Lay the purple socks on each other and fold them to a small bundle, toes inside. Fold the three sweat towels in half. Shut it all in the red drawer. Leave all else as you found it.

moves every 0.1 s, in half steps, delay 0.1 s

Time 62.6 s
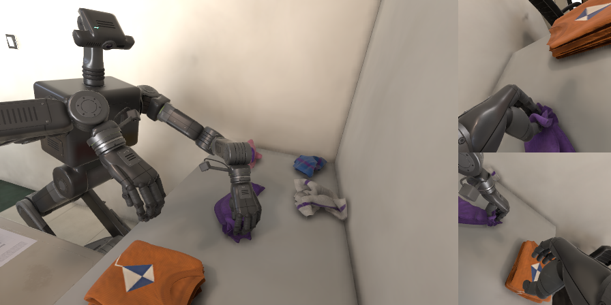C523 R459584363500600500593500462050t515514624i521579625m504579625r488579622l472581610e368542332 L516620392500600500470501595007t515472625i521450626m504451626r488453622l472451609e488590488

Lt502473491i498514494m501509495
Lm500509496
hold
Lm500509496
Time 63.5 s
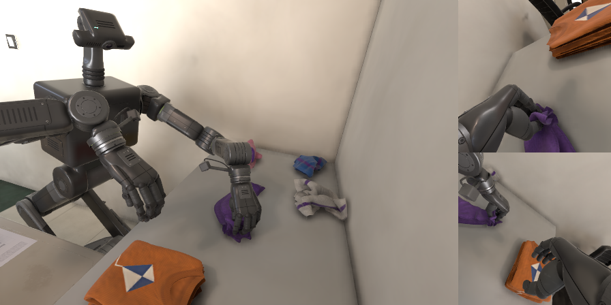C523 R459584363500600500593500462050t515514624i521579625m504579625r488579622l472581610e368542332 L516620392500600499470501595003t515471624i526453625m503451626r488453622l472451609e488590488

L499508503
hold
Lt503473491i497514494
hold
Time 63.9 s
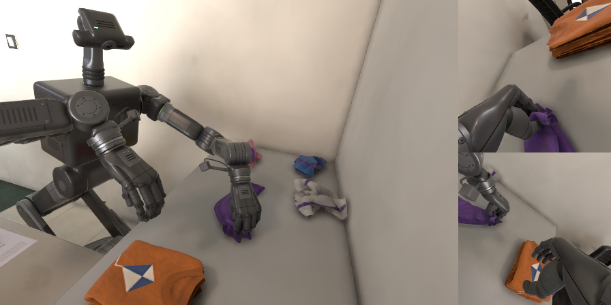C523 R459584363500600500593500462050t515514624i521579625m504579625r488579622l472581610e368542332 L516620392500600499470501595004t514470624i521451625m503451626r488453622l472451609e488590488

L499506503
L499504503
L499500503i494511495
L499498503
L499494503
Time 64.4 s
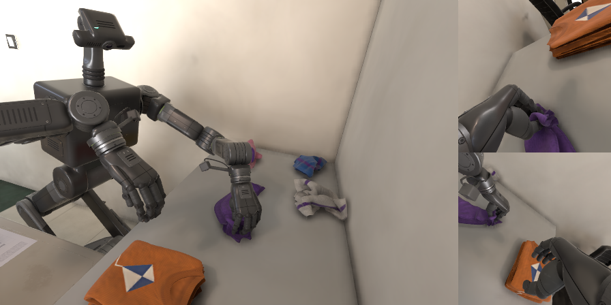C523 R459584363500600500593500462050t515514624i521579625m504579625r488579622l472581610e368542332 L516620392500600500470500595003t515470625i525453625m503451627r488453622l472451609e488590488

L499488503
L499484503500502500500
L499480506500504500500
L497478507500504500500
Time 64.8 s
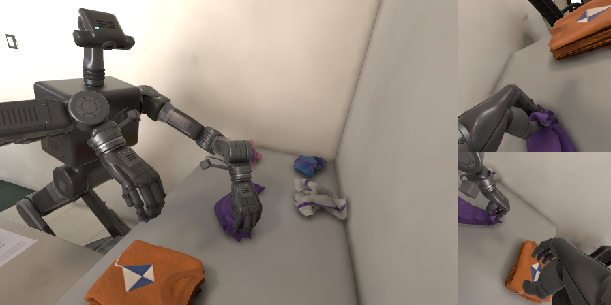C523 R459584363500600500593500462050t515514624i521579625m504579625r488579622l472581610e368542332 L516618392500600500471500596003t514470625i525453625m503451627r488453622l472451609e488589488

L498476508500506500500
L497474509500506500500
L497474514500506500500
L495474515498506501500
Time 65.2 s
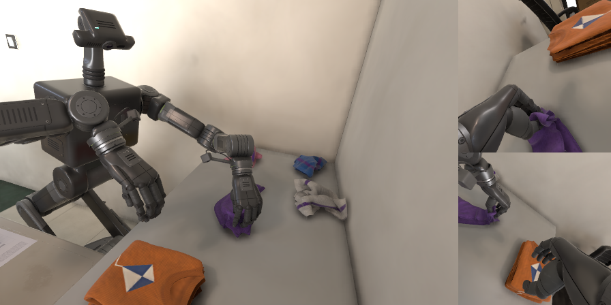C523 R459584363500600500593500462050t515514624i521579625m504579625r488579622l472581610e368542332 L516613394500600500475500597003t515470625i525453625m503451627r488453622l472451609e489587489

L496472517
L496472517500504500500
L496472517501504502500
L495474515501506502500
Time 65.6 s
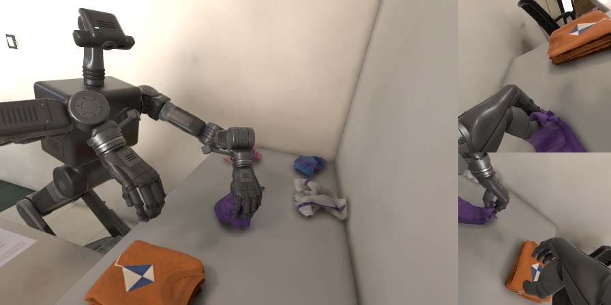C523 R459584363500600500593500462050t515514624i521579625m504579625r488579622l472581610e368542332 L515608396500600500478500598003t515470625i525453625m503451627r488453622l472451609e490585491

L497476514
L497480514500504500500
L499482513
hold
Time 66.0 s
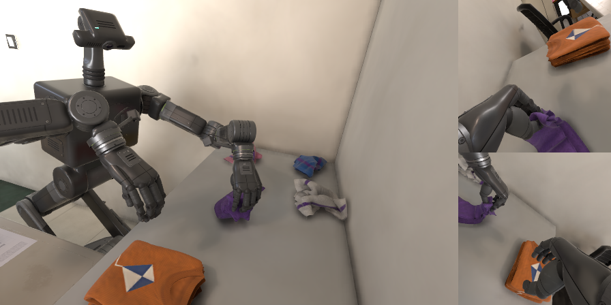C523 R459584363500600500593500462050t515514624i521579625m504579625r488579622l472581610e368542332 L515604399499600500481500598003t515470625i525453625m503451627r488453622l472451609e491584492

L498494504
hold
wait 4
L498494508500502500500
L499488513500506500500
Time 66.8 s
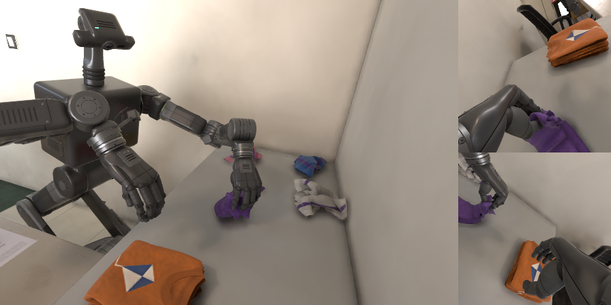C523 R459584363500600500593500462050t515514624i521579625m504579625r488579622l472581610e368542332 L515604399499600500481499598003t515470625i525453625m503451627r488453622l472451609e491584492

L496484517500508500500
L496484517500508500500
L496484519500508500500
L496484519500508500500
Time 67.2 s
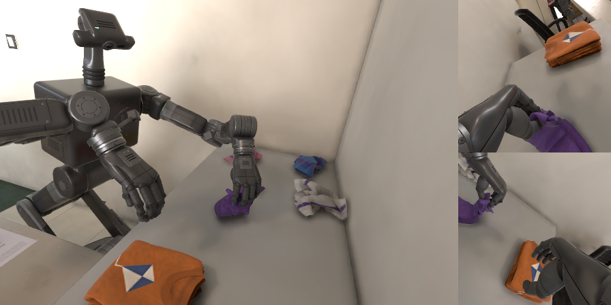C523 R459584363500600500593500462050t515514624i521579625m504579625r488579622l472581610e368542332 L514602402500600501486499599003t515470625i525453625m503451627r488453622l472451609e492583494

L497484521500510500500
L497484521500510500500
L498484523500510500500
L496484524498510501500
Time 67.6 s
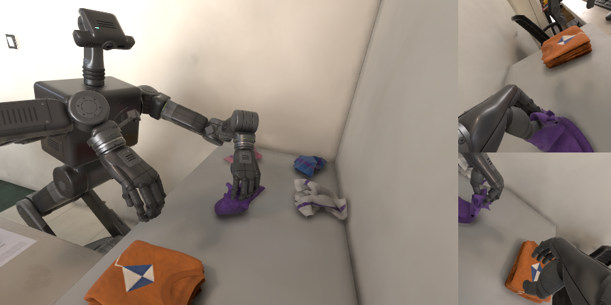C523 R459584363500600500593500462050t515514624i521579625m504579625r488579622l472581610e368542332 L514599405500600501492499600003t515470625i525453625m503451627r488453622l472451609e493582497

L497484525498512501500
L497484525500512500500
L500486526500514500500
L500486526500514500500
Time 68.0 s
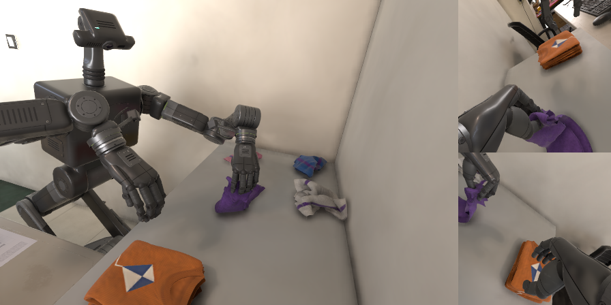C523 R459584363500600500593500462050t515514624i521579625m504579625r488579622l472581610e368542332 L513596410500600500500500600003t515470625i525453625m503451627r488453622l472451609e493582500

L501488528500514500500
L501488528499514498500
L502492529500514500500
L505494530500514500500
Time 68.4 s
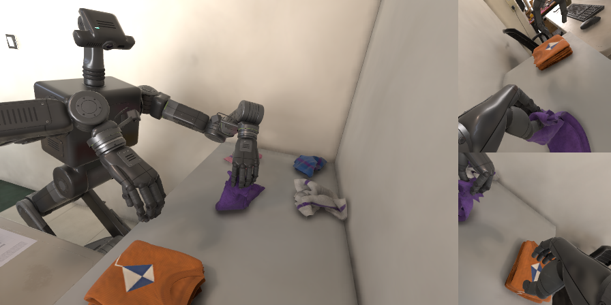C523 R459584363500600500593500462050t515514624i521579625m504579625r488579622l472581610e368542332 L514594415500600500510500600003t516470625i525453625m503451627r488453622l472451609e494581503

L507496529500514500500
L508498531500514500500
L508502531500514500500
L509502532500516500500
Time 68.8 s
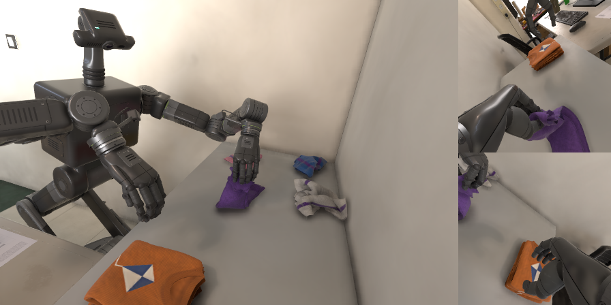C523 R459584363500600500593500462050t515514624i521579625m504579625r488579622l472581610e368542332 L515594420500600500519500598003t516470625i525453625m503451627r488453622l472451609e494581506

L509504532500516500500
L510504534500516500500
L512506533500516500500
L511504531500514500500
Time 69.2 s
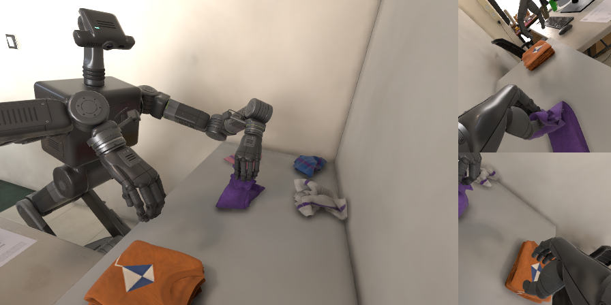C523 R459584363500600500593500462050t515514624i521579625m504579625r488579622l472581610e368542332 L517595426500600500530500595002t516470625i525453625m503451627r488453622l472451609e494582509

L506502520500510500500
L502500511
hold
hold
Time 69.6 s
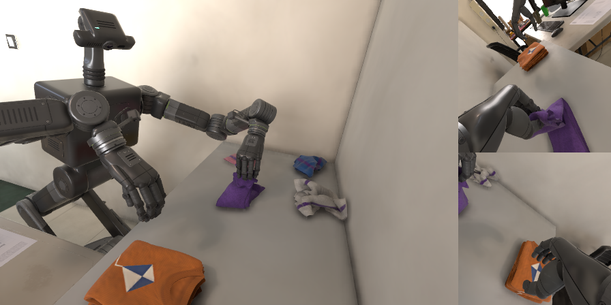C523 R459584363500600500593500462050t515514624i521579625m504579625r488579622l472581610e368542332 L519596430500600500536500593002t516470625i525453625m503451627r488453622l472451609e494582510

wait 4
L503502512500506500500
L506506525500512500500
L511508531500514500500
L511508528500514500500
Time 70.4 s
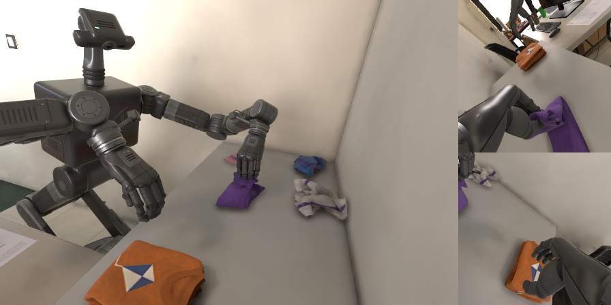C523 R459584363500600500593500462050t515514624i521579625m504579625r488579622l472581610e368542332 L520597432500600500540500592002t516470625i525453625m503451627r488453622l472451609e494582511

L510508527500514500500
L509510525500512500500
L508510523500510500500e500496512
L510512522
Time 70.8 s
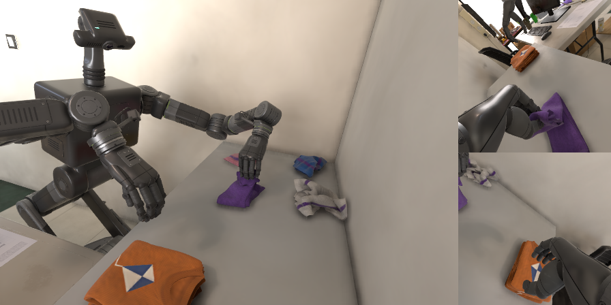C523 R459584363500600500593500462050t515514624i521579625m504579625r488579622l472581610e368542332 L522599437500600500548500588002t516470625i525453625m503451627r488453622l472451609e494582513

L509512521500504500500
L507514519
L507514519500504500500
L509516518
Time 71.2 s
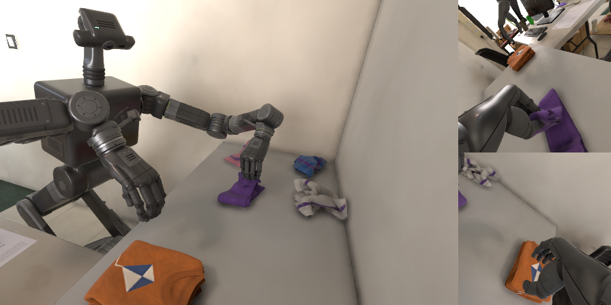C523 R459584363500600500593500462050t515514624i521579625m504579625r488579622l472581610e368542332 L524602441500600500550500586002t516470625i525453625m503451626r488453622l472451609e494582515

L508516516500504500500
L507516515
L504516514500504500500
L504516514
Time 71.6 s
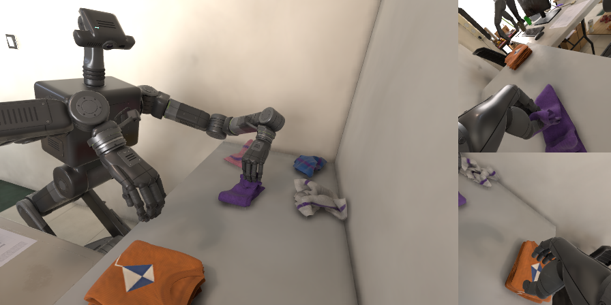C523 R459584363500600500593500462050t515514624i521579625m504579625r488579622l472581610e368542332 L526606444500600500552500585002t516470625i525453625m503452626r488453622l472451609e494584517

L506516513
L506516513500502500500
L505514511
L504514509500504500500
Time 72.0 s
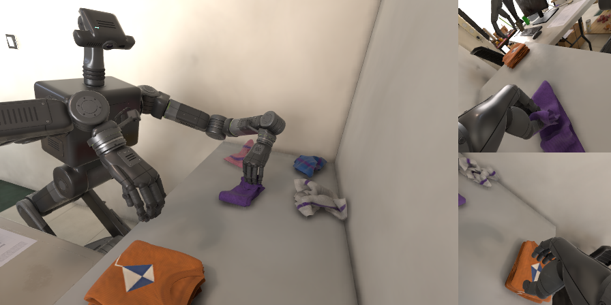C523 R459584363500600500593500462050t515514624i521579625m504579625r488579622l472581610e368542332 L527609446500600500554500584002t516470625i525453625m503452626r488453622l472451609e493585518

L504514509
L503514508
L503512508499502498500
L502510506
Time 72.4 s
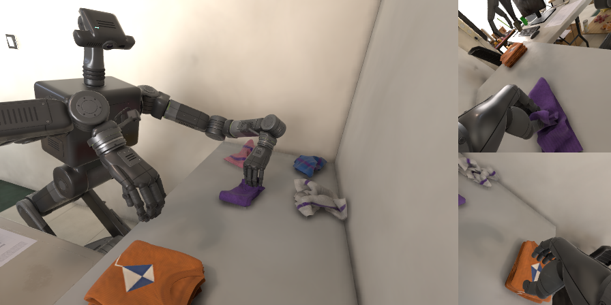C523 R459584363500600500593500462050t515514624i521579625m504579625r488579622l472581610e368542332 L528612448500600500555500584002t516470625i525453625m503452626r488453622l472451609e493586518

hold
L501500502
hold
hold
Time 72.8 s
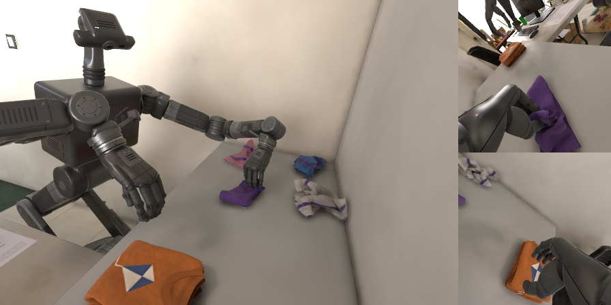C523 R459584363500600500593500462050t515514624i521579625m504579625r488579622l472581610e368542332 L529614448500600500555500583002t516470625i525453625m503452626r488453622l472451609e493586518

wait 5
L497500502
L497504502
L498506504
L499506503
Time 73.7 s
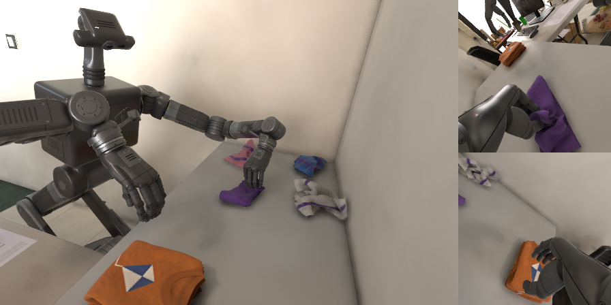C523 R459584363500600500593500462050t515514624i521579625m504579625r488579622l472581610e368542332 L528614448500600500555500583002t516470625i525453625m503452626r488453622l472451609e493587518

L498506501
L498506501
Lt500478493i495508496m501504496r500498500l500498500
Lt499486497i496499499m501497498r500494500l500496500
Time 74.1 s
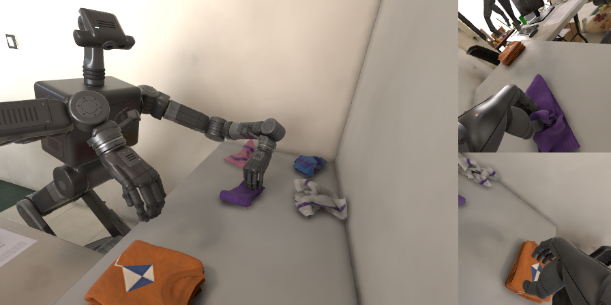C523 R459584363500600500593500462050t515514624i521579625m504579625r488579622l472581610e368542332 L528616448500600500555500583002t516470625i525453625m503452626r488453622l472451609e492587519

Lt499492499i498492501m501493499r500492500l501494500
Lt500493499i499491500m501493499r500492500l500492500
Lt500492499i499490500l500495500
Lt500493499i499493498m501498500l500496500
